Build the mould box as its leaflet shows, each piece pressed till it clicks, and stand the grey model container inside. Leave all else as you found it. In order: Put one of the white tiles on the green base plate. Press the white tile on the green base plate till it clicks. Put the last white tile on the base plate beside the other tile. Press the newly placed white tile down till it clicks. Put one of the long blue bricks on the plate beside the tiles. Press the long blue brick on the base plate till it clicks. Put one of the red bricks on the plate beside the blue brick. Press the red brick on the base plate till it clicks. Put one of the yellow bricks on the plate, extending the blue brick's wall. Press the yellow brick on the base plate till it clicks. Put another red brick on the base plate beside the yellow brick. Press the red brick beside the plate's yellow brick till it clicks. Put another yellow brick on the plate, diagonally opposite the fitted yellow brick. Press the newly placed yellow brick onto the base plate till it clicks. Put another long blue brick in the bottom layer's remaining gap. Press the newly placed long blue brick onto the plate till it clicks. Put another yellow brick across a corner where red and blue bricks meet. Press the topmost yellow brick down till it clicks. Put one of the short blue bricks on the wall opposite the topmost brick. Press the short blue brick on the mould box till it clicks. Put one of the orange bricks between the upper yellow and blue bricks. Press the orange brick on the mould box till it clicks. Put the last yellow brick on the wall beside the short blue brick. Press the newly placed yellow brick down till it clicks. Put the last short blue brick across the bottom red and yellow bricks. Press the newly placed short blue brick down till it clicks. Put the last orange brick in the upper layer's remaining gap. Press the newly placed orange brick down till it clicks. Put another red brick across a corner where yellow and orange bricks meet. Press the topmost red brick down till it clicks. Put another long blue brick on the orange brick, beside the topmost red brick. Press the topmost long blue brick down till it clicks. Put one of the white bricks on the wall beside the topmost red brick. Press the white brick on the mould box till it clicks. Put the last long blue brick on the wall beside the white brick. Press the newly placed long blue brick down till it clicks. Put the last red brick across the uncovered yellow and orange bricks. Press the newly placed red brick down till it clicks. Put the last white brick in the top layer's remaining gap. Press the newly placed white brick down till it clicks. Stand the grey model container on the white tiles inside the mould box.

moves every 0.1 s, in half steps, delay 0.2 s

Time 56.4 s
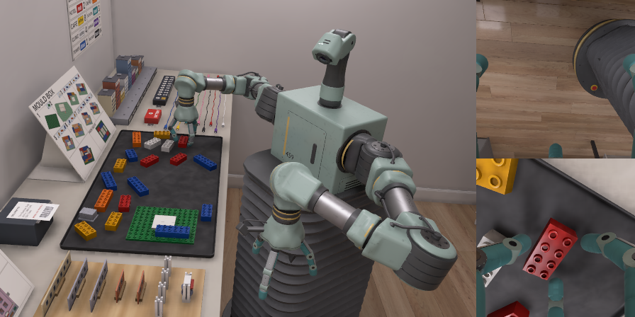C529 R462704656500600500600500496059t500463647i533519647m467519647e528653679 L534678445500600500445500583142t500582647i571459647m429459647e593632408

Ri490494500m511494500
Rt500512500i490494500m511494500
Rt500503499i498498499m502498499
Rt500506497i495496497m504495497
Rt500509495i492493495m507493495
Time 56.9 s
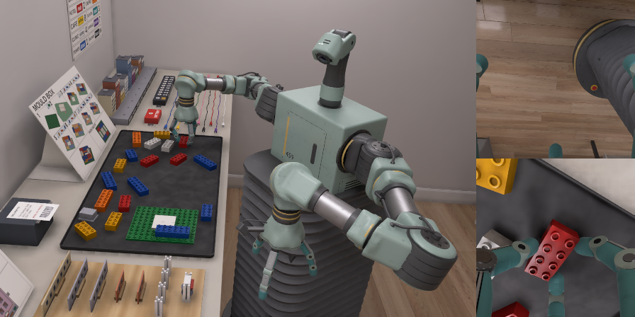C529 R462704656500600500600500496041t500472648i525516648m476515648e528653679 L534678445500600500445500583142t500582647i571459647m429459647e593632408

Ri493493496m507493496
Ri496494498m505493497
Rt500509497i499495500
hold
Ri500495499m503492498
